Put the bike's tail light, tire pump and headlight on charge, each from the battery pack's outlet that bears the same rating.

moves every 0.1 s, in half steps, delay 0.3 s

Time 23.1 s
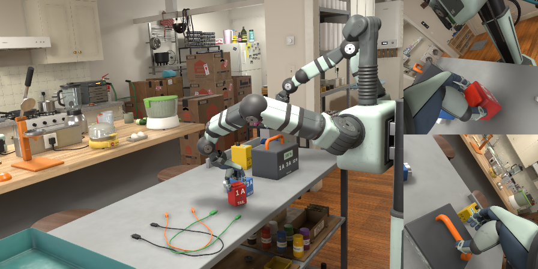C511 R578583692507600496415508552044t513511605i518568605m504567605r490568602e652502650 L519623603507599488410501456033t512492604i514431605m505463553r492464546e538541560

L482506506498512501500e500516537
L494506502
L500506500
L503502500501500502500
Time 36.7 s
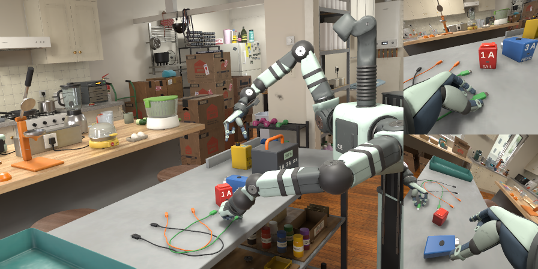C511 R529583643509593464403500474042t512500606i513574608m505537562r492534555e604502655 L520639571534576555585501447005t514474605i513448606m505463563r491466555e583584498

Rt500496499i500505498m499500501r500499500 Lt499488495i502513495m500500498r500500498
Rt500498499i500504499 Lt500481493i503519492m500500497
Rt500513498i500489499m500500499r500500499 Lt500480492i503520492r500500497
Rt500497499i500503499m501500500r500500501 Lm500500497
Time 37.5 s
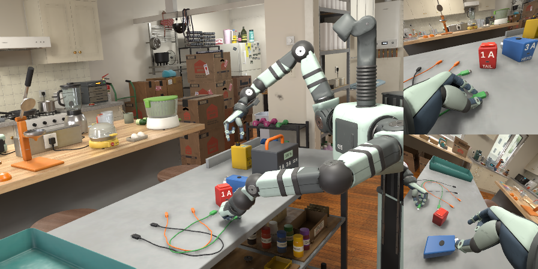C511 R529583642509593464403500474033t513508605i513572607m506536562r492533555e604502655 L520640571534576555585500447001t515471604i518451607m505463559r491466552e583584498

L503504498
L505498496i504519492m500500498r500499498
L503490498
L503476498t501484494i503516493m500499498r500499498
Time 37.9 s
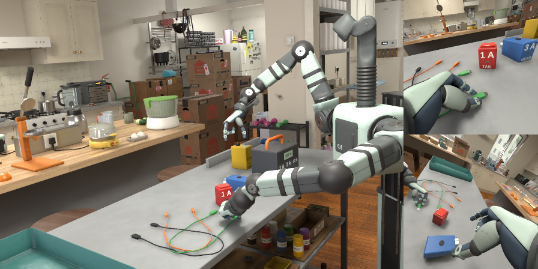C511 R529583643509593464403500474048t513498604i513580605m505536562r492533556e604502655 L520639571534576555585500447001t514471605i513451606m505463556r491466550e583584498

L503464500t501489497i502511496
L503460500t501491497i502509496r500499499
L503462498
L503472498
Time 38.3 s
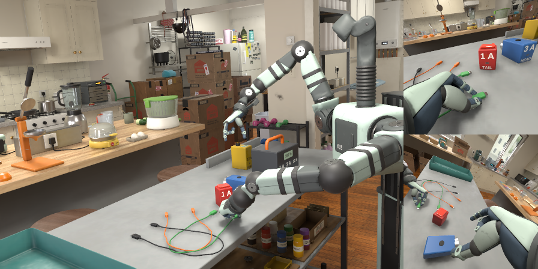C511 R529583642509593464403500474048t513498604i513580605m505536562r492533556e604502655 L520635571534577554585500447002t514471605i513451606m505462553r491465548e583581496

L502480499i501510497
hold
hold
hold
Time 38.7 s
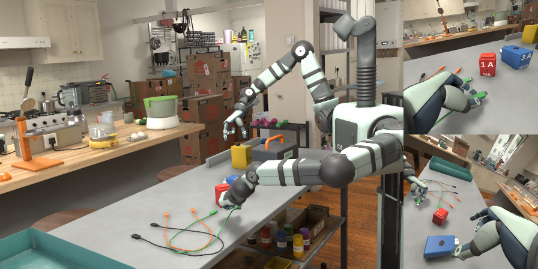C511 R529583643509593464403500474048t513498604i513580605m505536562r492533556e604502655 L520630571534577554585500447003t514472605i514451605m505462553r491464547e583578495

hold
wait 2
R502500499500502500500e489500488
R497502500500506500500e484500477
R490504500503512500500e480502472 L503498500500498500500
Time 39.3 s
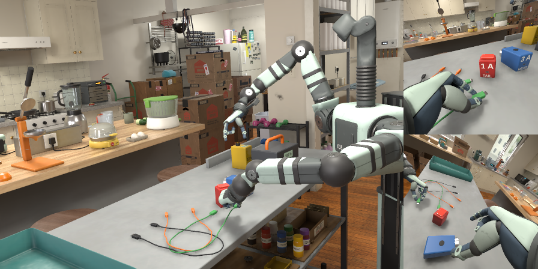C511 R529583643509593464403500474048t513498604i513580605m505536562r492533556e604502655 L520629571534577554585500447003t514472605i513450606m505462553r491464547e583578495

R480508502503520500500e476502460 L503498500500496500500
R472512503504528499500e471506450 L504498502500492500500
R468514501504534499500e471506450 L504500505498482501500
R466514500504536499500e474508454 L506498508498474501500
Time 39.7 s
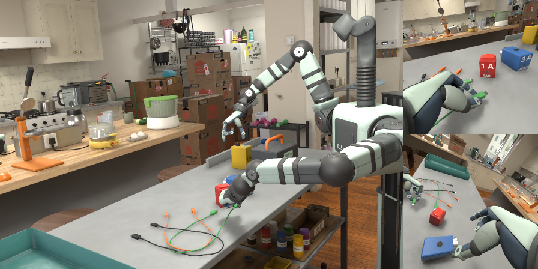C511 R525584643506593464401500486048t513498604i513580605m505536562r492533556e601501649 L520629571533577555586500449003t514472605i513450606m505462553r491464547e583578495

R465516503504536499500 L505498511498468501500
R465516503506536498500 L507498513498466501500e513524488
R465516503507536500500 L508498514498464501500e510518490
R464516501506536501500 L507498513498464501500e505512496
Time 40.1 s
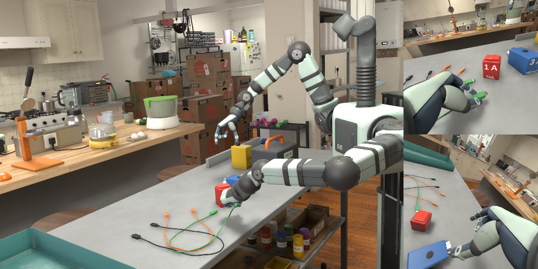C511 R518588643499594467400502509048t513498604i513580605m505536562r492533556e596503639 L520629573523577559593500464003t514472605i513450606m505462553r491464547e586580491

R464516501504536499500 L506498515498464501500
R464516501504536499500e473520463 L506498515500464500500
R468518496504536499500e474524464 L507500517499464498500
R473518490504532499500e478524459 L506498515497462500500
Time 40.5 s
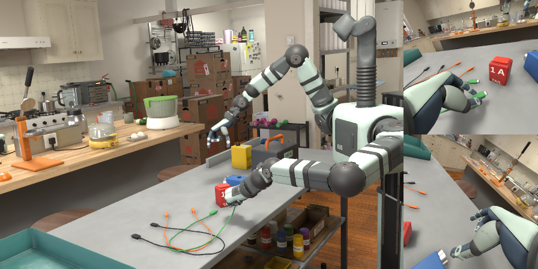C511 R508592644491596472408503539048t513498604i513580605m505536562r492533556e591506629 L521628576504578562600500494003t514472605i513450606m505462553r491464547e588583490

R484522475504528499500e482524454 L506496515497462500500
R495526462504524499500e489520458 L505498516497464500500
R505528449504520499500e493516470 L504502519498470501500
R511530440503518500500e495512479 L502506523500476500500
